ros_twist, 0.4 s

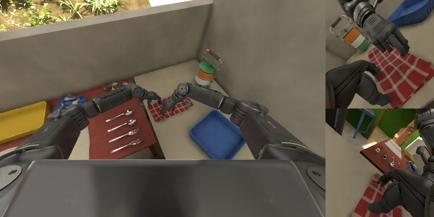R 454 -35 846, 0 0 -100, -37 93 0, 50, tips 12 8 105, 20 70 105, 5 71 105, -9 33 55, -17 33 50. L 522 59 843, 0 0 -100, -40 92 0, 50, tips 12 -8 105, 20 -71 105, 5 -71 105, -8 -34 55, -18 -33 50. Base. Head 0 60. Camera 121 0 1472, 50 0 -87, 0 -100 0

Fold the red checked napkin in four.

right_twist: {linear: {x: -0.039, y: 0.085, z: -0.048}, angular: {x: -0.01, y: -0.02, z: 0.02}}
right_gripper: {position: 0.050}
right_thumb: {thumb_x: 0.000, thumb_y: 0.000, thumb_z: 0.000}
right_index: {index_x: 0.000, index_y: 0.000, index_z: 0.000}
right_middle: {middle_x: 0.000, middle_y: 0.000, middle_z: 0.000}
right_ring: {ring_x: 0.000, ring_y: 0.000, ring_z: 0.000}
right_little: {little_x: 0.000, little_y: 0.000, little_z: 0.000}
left_twist: {linear: {x: 0.027, y: 0.015, z: -0.043}, angular: {x: -0.01, y: 0.01, z: -0.06}}
left_gripper: {position: 0.050}
left_thumb: {thumb_x: 0.000, thumb_y: 0.000, thumb_z: 0.000}
left_index: {index_x: 0.000, index_y: 0.000, index_z: 0.000}
left_middle: {middle_x: 0.000, middle_y: 0.000, middle_z: 0.000}
left_ring: {ring_x: 0.000, ring_y: 0.000, ring_z: 0.000}
left_little: {little_x: 0.000, little_y: 0.000, little_z: 0.000}
cmd_vel: {linear: {x: 0.000, y: 0.000}, angular: {z: 0.000}}
head: {pan: 0.00, tilt: 0.00}
